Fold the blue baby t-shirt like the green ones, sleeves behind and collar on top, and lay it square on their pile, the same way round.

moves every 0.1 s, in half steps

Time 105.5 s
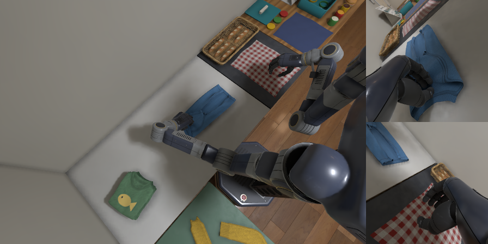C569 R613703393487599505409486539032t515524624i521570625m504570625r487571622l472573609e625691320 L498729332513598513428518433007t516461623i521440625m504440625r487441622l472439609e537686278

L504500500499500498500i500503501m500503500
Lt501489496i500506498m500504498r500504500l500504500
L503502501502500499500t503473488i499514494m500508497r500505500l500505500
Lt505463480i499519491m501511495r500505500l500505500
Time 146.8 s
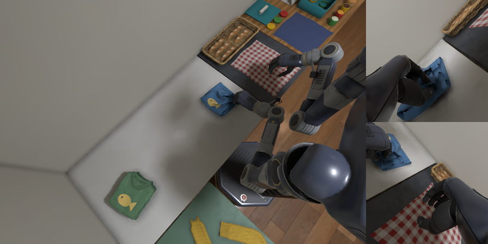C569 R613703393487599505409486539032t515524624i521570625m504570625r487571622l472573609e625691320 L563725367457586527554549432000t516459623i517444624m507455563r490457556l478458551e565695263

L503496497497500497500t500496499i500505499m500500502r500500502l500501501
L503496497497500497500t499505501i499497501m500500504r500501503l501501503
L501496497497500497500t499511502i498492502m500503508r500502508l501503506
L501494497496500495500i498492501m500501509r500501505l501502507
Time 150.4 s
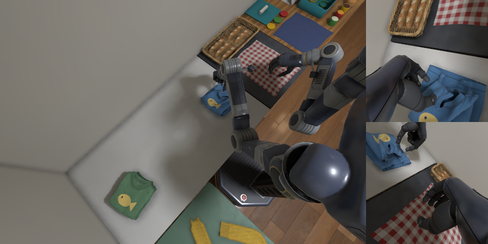C569 R613703394487599505409486539032t515524624i521570625m504570625r487571622l472573609e625691320 L546714382503596472508472404017t515476624i515431626m506457574r490460566l478461560e556683299

hold
hold
L502498499498504501500t500499500i500501500
L503498501496508500500t500494499i500506499m500500499r500500499l501500499
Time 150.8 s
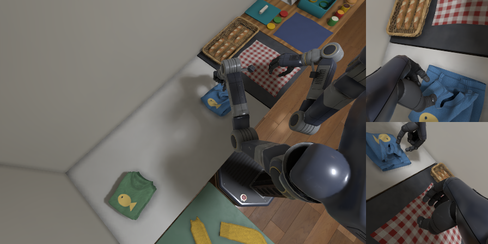C569 R613703393487599505409486539032t515524624i521570625m504570625r487571622l472573609e625691320 L546714382502596471505471404017t515475624i515431626m506457574r490460566l478461560e556683300

L505500502496510500500t500499500i500501500m500499500r501500500l501500500
L507500501496512500500t500495499i500505499m500500499r500500499l500500499
L509498500494514501500t500501500i500499500m500500501r500500501
L509500500492516501500
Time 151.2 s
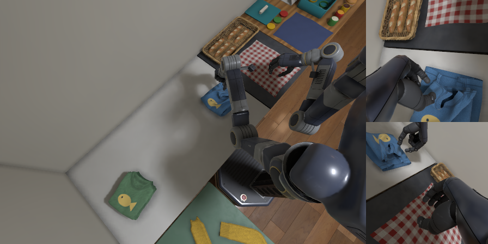C569 R613703393487599505409486539032t515524624i521570625m504570625r487571622l472573609e625691320 L548714383498594467496467406012t515472624i516434625m506457574r490460566l478461559e555681302

L508500503492516501500
L510502502491518500500l501500501
L510502502491520500500
L509502500490520502500
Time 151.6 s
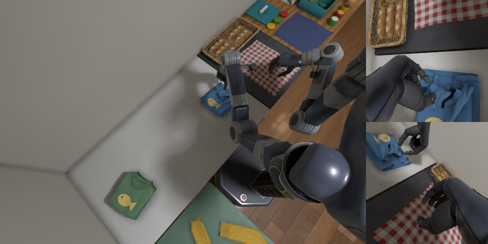C569 R613703394487599505409486539032t515524624i521570625m504570625r487571622l472573609e625691320 L549715384493592461483460410014t515473624i516433625m506457575r490460566l479461560e555678307

L509502500490520502500
L511502500488522503500
L511502500489522505500
L509504500489522505500
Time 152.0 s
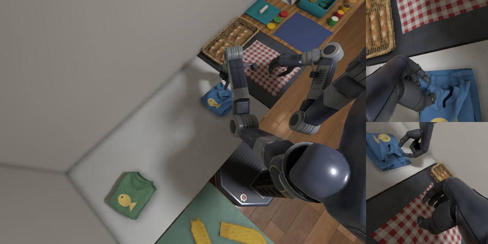C569 R613703394487599505409486539032t515524624i521570625m504570625r487571622l472573609e625691320 L551715384483587454470451418014t515473624i516433625m506457575r490460566l479461560e554674311

L508506499489522505500
L510504498489522505500
L510506498487524506500
L509508496488526508500
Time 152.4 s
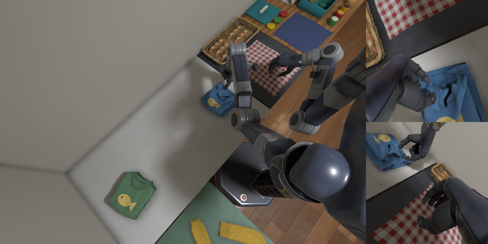C569 R613703394487599505409486539032t515524624i521570625m504570625r487571622l472573609e625691320 L552717384471582450458442430014t515473624i516433625m506457575r490460566l479461560e555669316

L509508496490524507500
L509508496491524509500
L507510497491522509500
L506512495491520509500
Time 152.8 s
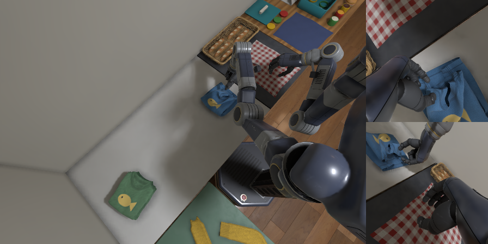C569 R613703394487599505409486539032t515524624i521570625m504570625r487571622l472573609e625691320 L554719384457575450451434443014t515473624i516433625m506457575r490460566l479461560e557665319

L505510496492518508500
L505510496492514508500
L502510495494510507500
L498512490495508504500
